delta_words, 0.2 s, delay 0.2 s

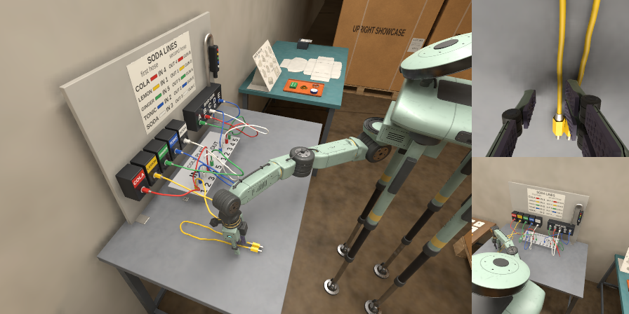R 2 883 495, 15 99 -4, 29 0 96, 36. Base. Camera 915, -1 66 75, 100 1 0

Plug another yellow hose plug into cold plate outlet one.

R right 2 down 10 away 8 tipaway 0 B500500500
